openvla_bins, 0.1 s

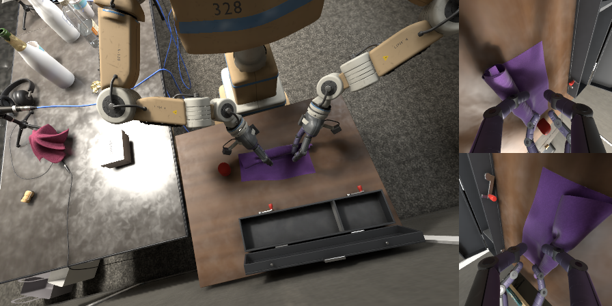R 124 19 775, 63 59 51, -21 -50 84, 23, tips 0 -22 146, 0 18 146. L 215 2 769, -26 78 57, -12 56 -82, 23, tips 0 22 146, 0 -17 146. Base. Camera 797, -14 -31 -94

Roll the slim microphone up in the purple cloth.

129 134 125 112 136 128 63 128 128 128 128 128 128 129 134 125 110 128 131 53 128 128 128 128 128 128 128 128 128
